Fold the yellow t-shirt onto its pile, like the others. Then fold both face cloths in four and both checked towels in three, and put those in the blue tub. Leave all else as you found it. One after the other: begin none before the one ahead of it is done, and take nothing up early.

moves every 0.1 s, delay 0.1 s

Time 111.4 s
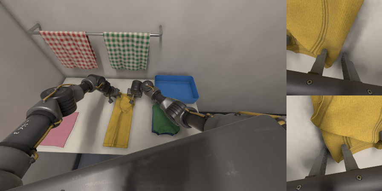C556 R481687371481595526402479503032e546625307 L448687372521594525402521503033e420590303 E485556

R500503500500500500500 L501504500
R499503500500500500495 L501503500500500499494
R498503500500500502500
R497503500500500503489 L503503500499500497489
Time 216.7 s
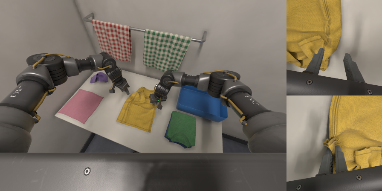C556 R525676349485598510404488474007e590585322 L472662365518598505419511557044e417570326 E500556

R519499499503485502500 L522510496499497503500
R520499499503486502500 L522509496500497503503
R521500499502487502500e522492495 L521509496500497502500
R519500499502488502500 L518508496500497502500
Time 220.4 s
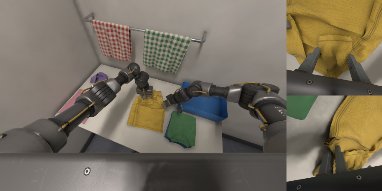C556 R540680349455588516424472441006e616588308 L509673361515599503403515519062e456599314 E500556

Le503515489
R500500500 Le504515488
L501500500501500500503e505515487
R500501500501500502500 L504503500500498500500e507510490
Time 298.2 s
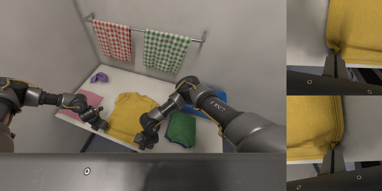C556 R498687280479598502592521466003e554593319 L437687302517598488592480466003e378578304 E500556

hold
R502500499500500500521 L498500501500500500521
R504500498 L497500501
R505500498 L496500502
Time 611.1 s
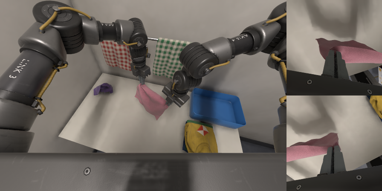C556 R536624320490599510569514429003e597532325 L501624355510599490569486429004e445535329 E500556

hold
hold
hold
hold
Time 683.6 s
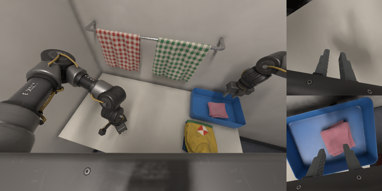C556 R641644345510599511596493473040e650550285 L470659297500600499443500582022e422567328 E500556

R493506501500500501493
R490510502
R487513503500500501495
R485515503500500501500
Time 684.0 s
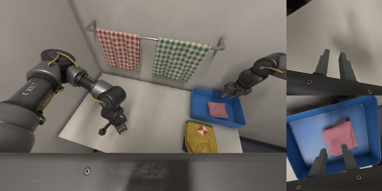C556 R638647346509599511596494473028e648552287 L470659297500600499443500582022e422568328 E500556

R485517502499500502496
R485518502
R486519502500500502495
R487519502500500502500
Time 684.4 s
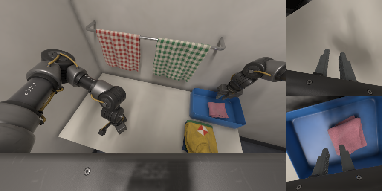C556 R631655347507599510596496473019e645556291 L470659297500600499443500582022e422568328 E500556

R489519502499500502495
R490520502499500502500e492508509
R491520501499500502497
R493520501
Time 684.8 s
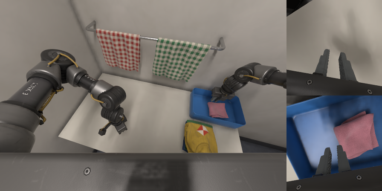C556 R627664348504600509596499473011e642561295 L470659297500600499443500582022e422568328 E500556

R495521501500500501500
R496522500
R496523500500500501500
R496523500
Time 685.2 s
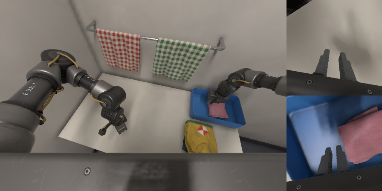C556 R624673348503600508596500473011e638567297 L470659297500600499443500582022e422568328 E500556

R498523500499500500500
R499522500
R501519499
R509513497
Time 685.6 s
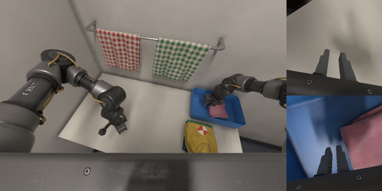C556 R624683348502600507596500473011e635573299 L470659297500600499443500582022e422568328 E500556

R517508495
R520503495
R518501494
R514500495
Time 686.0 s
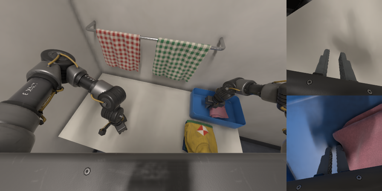C556 R630686347502600507596500473011e637574297 L469659297500600499443500582022e422568328 E500556

R510500497
R506499499
hold
hold
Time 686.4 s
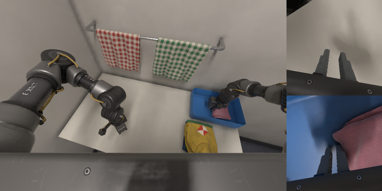C556 R634686346502600507596500473011e638574296 L470659297500600499443500582022e422568328 E500556

R499500500
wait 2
R496496501
R493492501499499500500
R493487501
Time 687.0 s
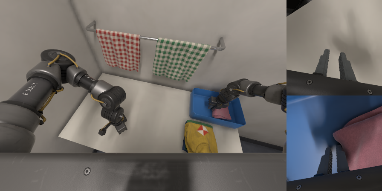C556 R633685346502600507596500473011e638573296 L469659297500600499443500582022e422568328 E500556

R493483501499500500503
R495478500500500500500
R498476498501500500504
R500475498e510483493
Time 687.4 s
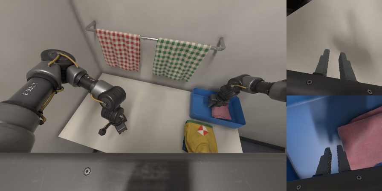C556 R631677346502600507597500474015e641567294 L470659297500600499443500582022e422568327 E500556

R501474498e508482495
R501474497500500500500e508482494
R500473498501500500504e509483491
R501472497e509486490
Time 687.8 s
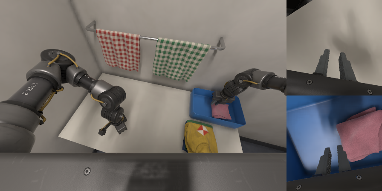C556 R631665345502600508596500474019e645559291 L470659297500600499443500582022e422567328 E500556

R502472496e508486491
R502474496501500500500
R502476497501500500503
R502481497
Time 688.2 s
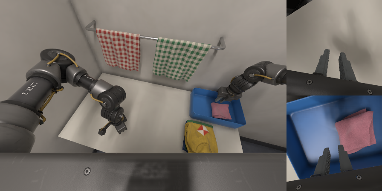C556 R632653343502599510597500474022e649553286 L469658297500600499443500582022e422567328 E500556

R502487498
R501493499
hold
hold
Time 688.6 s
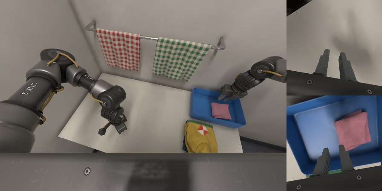C556 R632648343502599510597500474022e649551285 L470658297500600499443500582022e422567328 E500556

R495499498 L497498503501503500500
R488497495 L494496508501506500500e494491500
R481495493 L490495513501509501500
R476494492 L487494516501512501500
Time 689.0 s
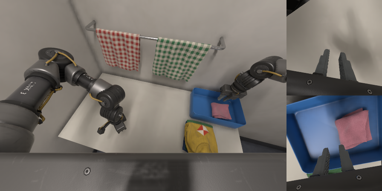C556 R629648341502600510596500474022e649551285 L468657299500600501448499586022e420564328 E500556

R470494491499500500500 L485492519501515501500
R467495491 L484492521501516502503
R466496490499500500500 L483493523502516502500
R466496490499500500500 L484494523502516502500
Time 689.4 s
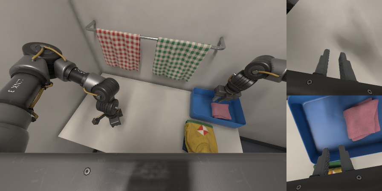C556 R616645337503600509596500474022e648551288 L461654308498600503469497595022e411559326 E500556

R466496491 L484494523501516502500
R465497492499500500500e488496518 L484494524501516502500
R465498491 L484496524502516501500
R463498492499500501503 L484496525502517501500
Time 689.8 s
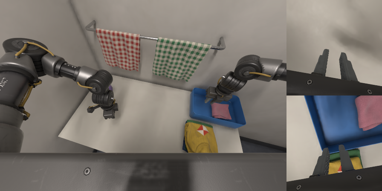C556 R601644333503600508596499474022e642550296 L454652318496600505493494600025e403555324 E500556

R463499493 L484498524501517502500
R463499493499500500500 L485498524502516502500e488493495
R463500493498500500500e475497526 L485499525502516502500e490491496
R462500494e471492528 L484500526501516503503
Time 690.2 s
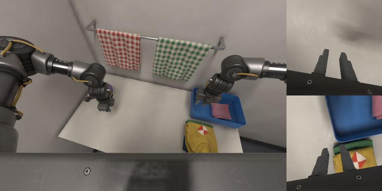C556 R585644330502600507596499473025e633550306 L447651329495600509518492598025e397552322 E500556

R462500495499500501500e471494526 L484501525501516504500
R461501495499500501500e469498525 L484500526501517504500
R460503494498500501500 L485501527501517504500
R460503495 L485501527501516503500
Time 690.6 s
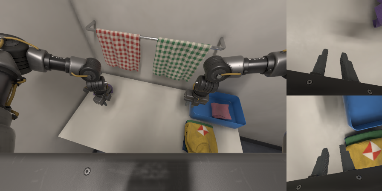C556 R568644328502600505596500473025e619549316 L441651340492599511542493590028e396550321 E500556

R460504496498500500500 L485502527501516503500
R459505496 L485502527502516504500
R457505497499500501500e459503518 L485503528502516504500
R457505497499500501500e456495517 L485504528501516504500
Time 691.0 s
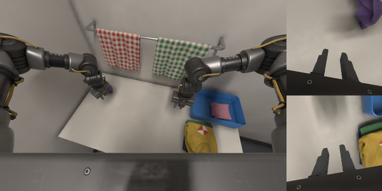C556 R551646326502600503596499473025e602551325 L434652352490598515563495578028e396549321 E500556

R458506497e454497515 L485504528501517504500e501500501
R458507498499500500503 L486504528502516503503
R460507499498500501500 L487504527502515503500
R464506499 L489505524501513503500e502508500
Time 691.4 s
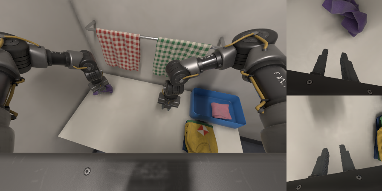C556 R532649325501600501596499473028e583552330 L428654364489598519580497560031e397550321 E500556

R472505499 L491504519501510503500e501508500
R480504499 L494503513501507502500e501504500
R489502499 L497502506501504501500e500503500
hold
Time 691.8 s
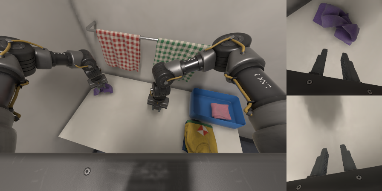C556 R521652324501600500596499473028e574555331 L424657372489597521587500548031e397553321 E500556

hold
L501499500500500500500
hold
L500500501
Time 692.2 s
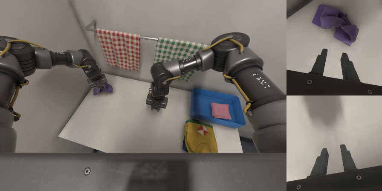C556 R521651324500600500596500473028e574555331 L424656372489597521588500548031e397553322 E500556

L498499505501501500500
L497499509502502501500
L496498515502502502500
L495497521503503502500
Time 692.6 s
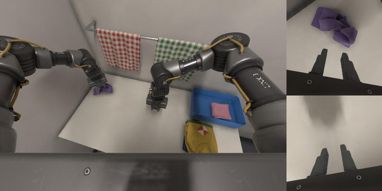C556 R521651324500600500596500473028e575555331 L423656375488597523589500546031e399553322 E500556

L494497525504504502500
L493497527505504502500e505508502
L493497526505504502500e504507501
L493497523504503502500e506505502
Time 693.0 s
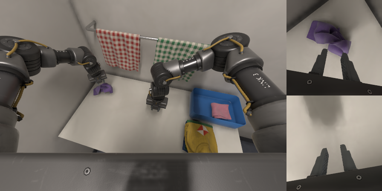C556 R521651324500600500596500473028e574555331 L420655386487595529591500541031e401555323 E500556

R500500499 L495497518503503502500
L497498513503502501500
L499499506
hold
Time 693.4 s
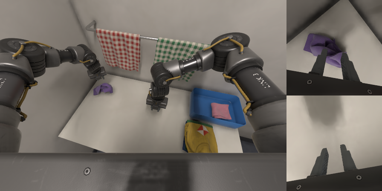C556 R521651324500600500596500473028e574555331 L418654393486593534592500538031e403556324 E500556

L500499500
hold
L500500500
L498502498500501500500
L495505496499502500497
L492508493499502500500
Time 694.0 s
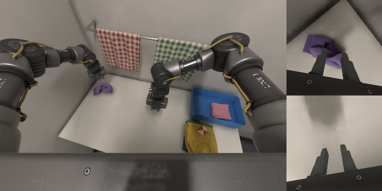C556 R521651324500600500596500473028e574555331 L418654392486593534593500537031e402556323 E500556

L489511491499503500500
R500500500 L487513489498504500500
L487514489498504499500
L487515488498504499500
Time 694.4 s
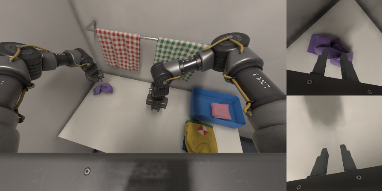C556 R521651324500600500596500473028e575555331 L413659389488594532595501532028e397559321 E500556

L487514488498504499497e485511491
L487514488498504499500e485511490
L486515488498504499500e487509491
L486514489499504500500
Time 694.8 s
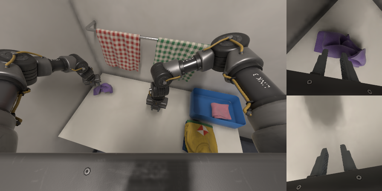C556 R521651324500600500596500473028e575555331 L407666383491595530596500527025e391563317 E500556

L487514488498504500500
L488513489498504499500
L489511491499504499500
L491509492499503500500
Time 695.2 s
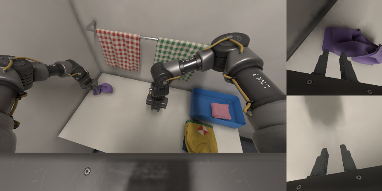C556 R521651324500600500596500473028e574555331 L402672379494596528598500521025e387566314 E500556

L494506494499502500500
L497503498
hold
hold
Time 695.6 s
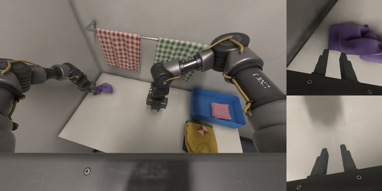C556 R521651324500600500596500473028e575555331 L399674377495596527598500518025e386567314 E500556

hold
L501503500
L500506501
L500510503
L500513504
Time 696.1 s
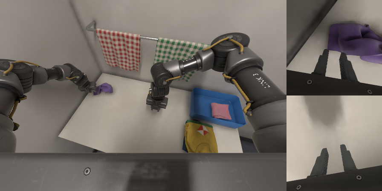C556 R521651324500600500596500473028e574555331 L399676377495596528598500518025e388569314 E500556

L500516504
L500516504
L500516504
L500514503
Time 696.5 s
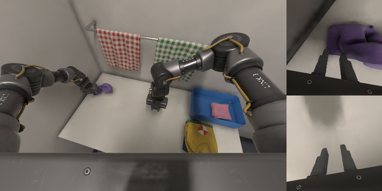C556 R521651324500600500596500473028e574555331 L399683379495596527598500518025e393575315 E500556

L500511503
L500508502
L500503501500500500497
L500501500500500500496
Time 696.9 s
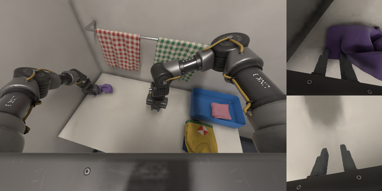C556 R521651324500600500596500473028e574555331 L399687380495596527598500518025e395578316 E500556

L499501499500500500509
hold
L500500500
hold
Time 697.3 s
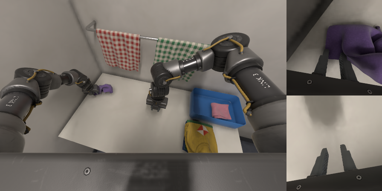C556 R521651324500600500596500473028e574555331 L399687380495596527598500518024e395578316 E500556

hold
hold
L500501500
L500502500
L500502500
L500502500
hold
L500503500500500500496
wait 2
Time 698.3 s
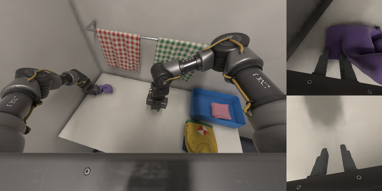C556 R521651324500600500596500473028e574555331 L399687381495596528598500518020e395579316 E500556

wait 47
L499503500500500500496
hold
hold
hold
hold
hold
hold
hold
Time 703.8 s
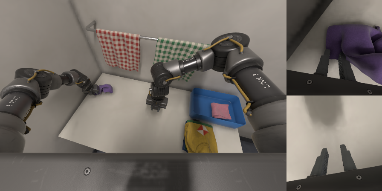C556 R521651324500600500596500473028e574555331 L399687381495596528598500518017e395579316 E500556

L500503499500500500495
hold
L500503500499500500497
hold
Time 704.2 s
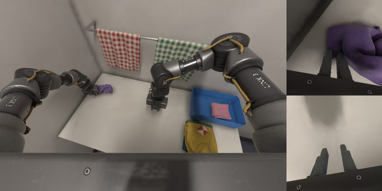C556 R521651324500600500596500473028e574555331 L399687380495596528598500518008e395579316 E500556

L499503499500500500497
hold
hold
hold
